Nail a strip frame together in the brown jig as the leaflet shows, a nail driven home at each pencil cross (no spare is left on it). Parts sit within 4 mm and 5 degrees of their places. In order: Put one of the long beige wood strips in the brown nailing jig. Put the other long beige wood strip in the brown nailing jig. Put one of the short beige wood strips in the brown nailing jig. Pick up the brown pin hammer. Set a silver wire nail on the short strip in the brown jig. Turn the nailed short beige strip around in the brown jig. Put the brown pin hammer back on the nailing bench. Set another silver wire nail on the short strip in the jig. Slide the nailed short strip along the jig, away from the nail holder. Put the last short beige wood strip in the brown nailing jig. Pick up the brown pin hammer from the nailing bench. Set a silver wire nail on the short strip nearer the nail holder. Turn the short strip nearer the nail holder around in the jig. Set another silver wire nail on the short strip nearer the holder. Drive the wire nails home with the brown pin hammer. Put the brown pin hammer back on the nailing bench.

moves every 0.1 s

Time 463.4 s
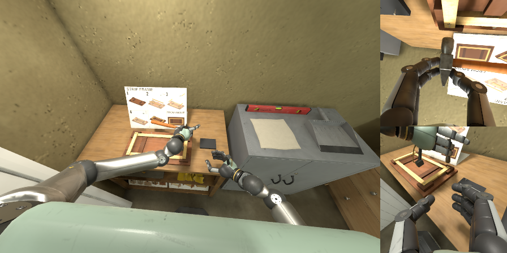C552 R534659320440542568575499566034t500473645i523525646m500524646r477525647e603621200 L500649373521547586402507520014t500517644i523486647m500486646r477422645e409611285 E505552

L491569478e505516483
L496522489e500505494
L507436514e495484517
L502485506
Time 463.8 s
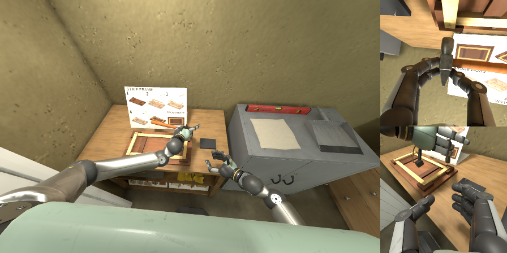C552 R534659320440542568575499566034t500473645i523525646m500524646r477525647e603621200 L500649373521547586402507520014t500517644i523486647m500486646r477422645e408611285 E505552

L491568479
L497521490
L507436514e495483518
L502486506
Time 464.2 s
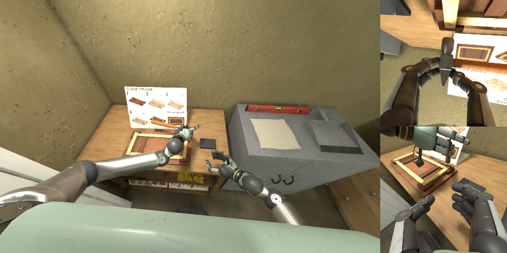C552 R534659320440542568575499566034t500473645i523525646m500524646r477525647e603621200 L500649373521547586402506520014t500517644i523486647m500486646r477422645e408611285 E505552

L491567480
L497520490
L507436513e494484517
L502486505e499495507
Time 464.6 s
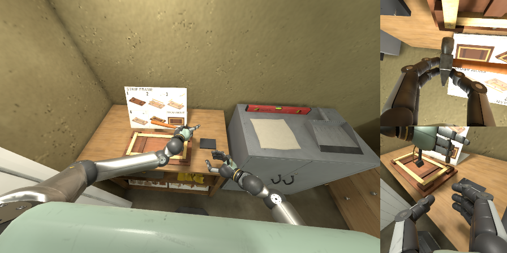C552 R534659320440542568575499566034t500473645i523525646m500524646r477525647e603621200 L500649373521547586402507520014t500517644i523486647m500486646r477422645e408611285 E505552

L491568479e506514484
L497519491e501504495
L507436514e495484517
L502486506
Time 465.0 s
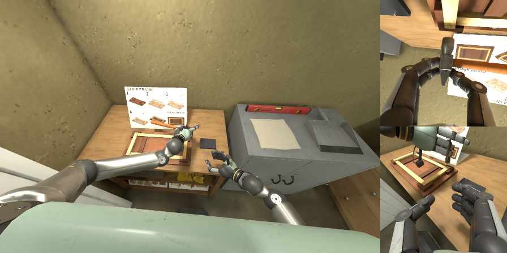C552 R534659320440542568575499566034t500473645i523525646m500524646r477525647e603621200 L500650373521547586402506520014t500517644i523486647m500486646r477422645e408610286 E505552

L491566480
L496521490
L507437513e494483517
L502485505
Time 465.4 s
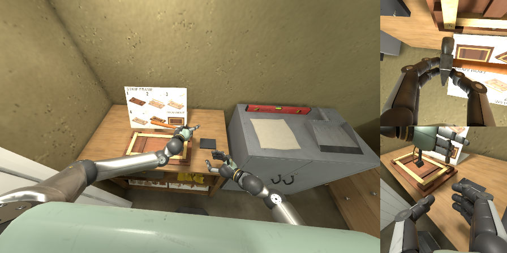C552 R534659320440542568575499566034t500473645i523525646m500524646r477525647e603621200 L500650373521547586402507520014t500517644i523486647m500486646r477422645e408610286 E505552

L491566479
L497522490
L508437514e495483518
L502486506
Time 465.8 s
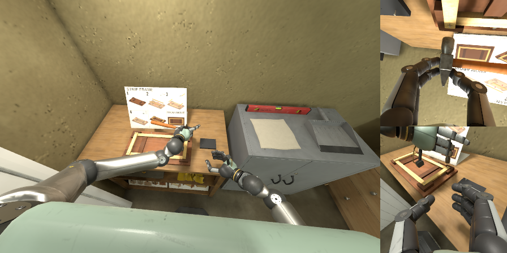C552 R534659320440542568575499566034t500473645i523525646m500524646r477525647e603621200 L500649373521547586402506520014t500517644i523486647m500486646r477422645e408610286 E505552

L491568479
L496524488
L508432515e494483518
L510426523e496482521
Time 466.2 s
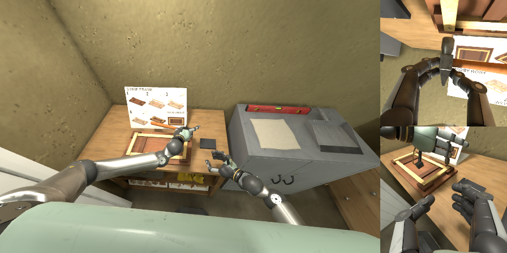C552 R534659320440542568575499566034t500473645i523525646m500524646r477525647e603621200 L500650373521547586402507520014t500517644i523486647m500486646r477422645e408610286 E505552

L504464511
hold
hold
hold
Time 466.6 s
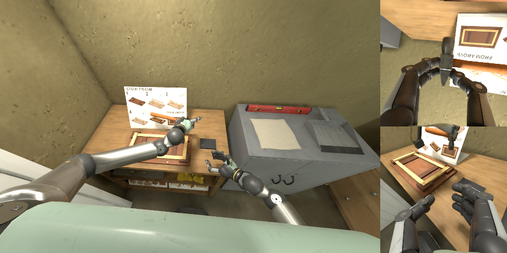C552 R534659320440542568575500566034t500473645i523525646m500524646r477525647e602621199 L500641375521548585402506520014t500517644i523486647m500486646r477422645e407608287 E505552

hold
L500498499502502500500
L500497499504504499500
L499497498505506498500
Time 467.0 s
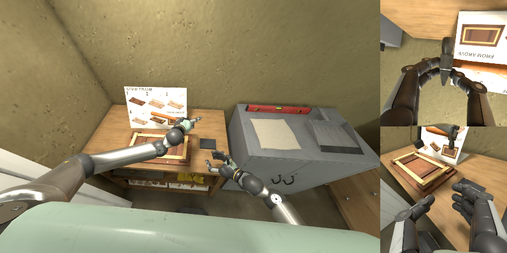C552 R534659320440542568575500566034t500473645i523525646m500524646r477525647e602621199 L501640375523545586403506523014t500517644i523486647m500486646r477422645e406607287 E505552

L498497497505507498500
L498497497505506498500
L499498498504504499500
hold
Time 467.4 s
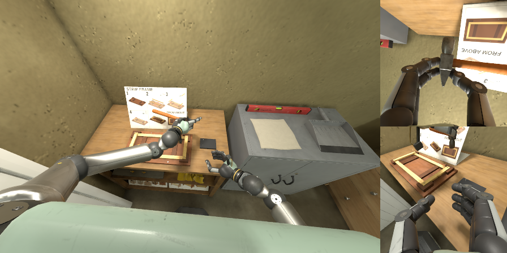C552 R534659320440542568575500566034t500473645i523525646m500524646r477525647e603621199 L500640375532539587405507531014t500517644i523486647m500486646r477422645e402606285 E505552

hold
L500498499500500500500
hold
hold
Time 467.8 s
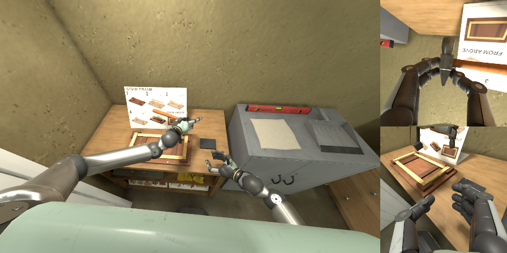C552 R534659320440542568575500566034t500473645i523525646m500524646r477525647e602621199 L500640375532538587406507532014t500517644i523486647m500486646r477422645e402606285 E505552

L491563480
L485606467
L495529487e503509492
L508435516e491479521
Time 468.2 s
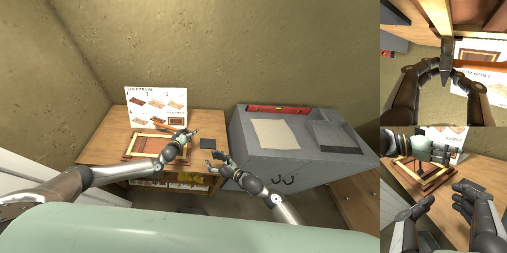C552 R534659320440542568575499566034t500473645i523525646m500524646r477525647e603621200 L498660369532538587406508532014t500517644i523485647m500486646r477422645e404612280 E505552

L504475510e498492509
L491568480e511519482
L495541483e505512489
L508437513e492482518
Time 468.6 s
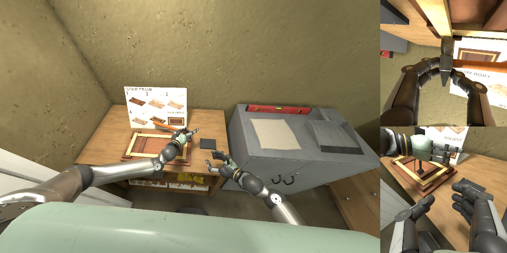C552 R534659320440542568575500566034t500473645i523525646m500524646r477525647e602621200 L497660369532538587406508532014t500517644i523486647m500486646r477422645e404612280 E505552

L506462511e495489512
L492554484e508515485
L493556479e507516484
L506448512e494485513
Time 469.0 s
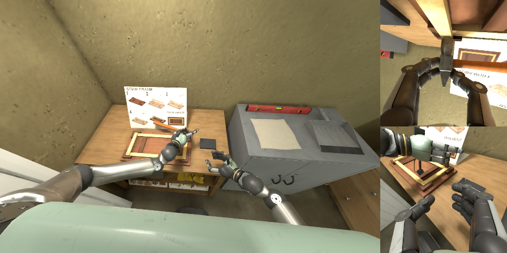C552 R534659320440542568575500566034t500473645i523525646m500524646r477525647e602621200 L497661369532537587406508532014t500518644i523486647m500486646r477422645e404612279 E505552

L507451514e493485516
L495530493e505509492
L491566477e508519482
L503471504e496492507
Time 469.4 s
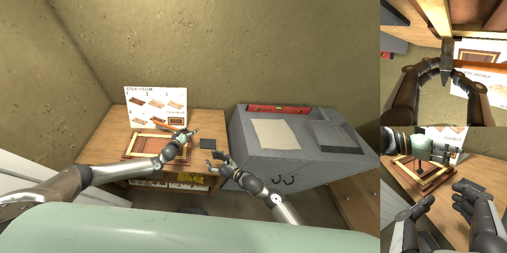C552 R534659320440542568575500566034t500473645i523525646m500524646r477525647e602621199 L497661369532537587405508532014t500518644i523486647m500486646r477422645e405612279 E505552

L509442514e492482517
L499510499e503503497
L491571477e510520481
L499497496e499500500
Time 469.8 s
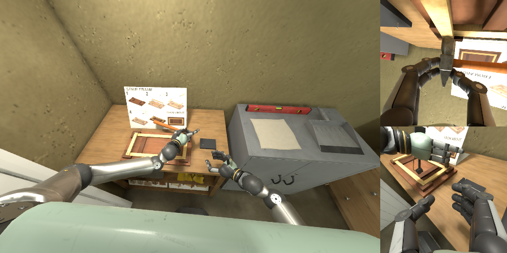C552 R534659320440542568575500566034t500473645i523525646m500524646r477525647e602621199 L498661369532537587406508532014t500518644i523486647m500486646r477422645e405612279 E505552

L508436515e490480519
L501491506e500498504
L491573478e511521481
L497520489e502506493
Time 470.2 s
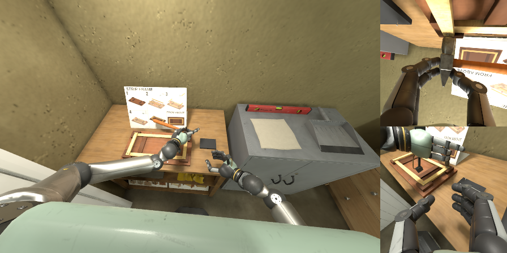C552 R534659320440542568575500566034t500473645i523525646m500524646r477525647e602621199 L498661369532537587406508532014t500518644i523485647m500486646r477422645e405612279 E505552

L508434515e491479518
L504474510e498493508
L491566481e510519483
L494539484e504511489
